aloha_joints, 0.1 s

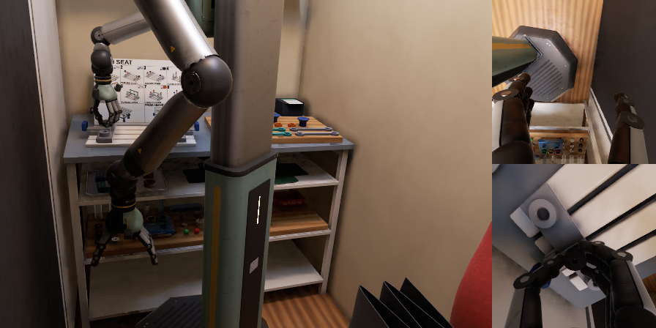R joints 67 16 -93 54 -69 -13 -68, 594 -144 868, 0 -1 -100, -97 -25 0, 28, tips 0 -22 144, 23 16 145, 0 24 146, -23 17 145. L joints -49 2 0 97 0 -48 -131, 75 251 671, 0 2 -100, 66 75 1, 126, tips 0 76 145, 23 -74 147, 0 -74 147, -23 -74 147. Torso joints 904. Base. Camera -645 889 1301, 47 -81 -35, -85 -52 6
[-0.855, 0.027, 0.003, 1.691, 0.004, -0.838, -2.281, 1.00, 0.000, 0.076, 0.145, 0.023, -0.074, 0.147, 0.000, -0.074, 0.147, -0.023, -0.074, 0.147, 1.169, 0.282, -1.631, 0.944, -1.203, -0.222, -1.184, 0.23, 0.000, -0.022, 0.144, 0.023, 0.016, 0.145, 0.000, 0.024, 0.146, -0.023, 0.017, 0.145, 0.904, 0.000, 0.000, 0.000]

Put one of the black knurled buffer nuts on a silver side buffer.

[-0.855, 0.027, 0.002, 1.692, 0.006, -0.838, -2.282, 1.00, 0.000, 0.076, 0.145, 0.023, -0.074, 0.147, 0.000, -0.074, 0.147, -0.023, -0.074, 0.147, 1.121, 0.281, -1.514, 0.910, -1.247, -0.301, -0.762, 0.11, 0.000, -0.015, 0.142, 0.023, 0.017, 0.145, 0.000, 0.013, 0.143, -0.023, 0.017, 0.145, 0.904, 0.000, 0.000, 0.000]
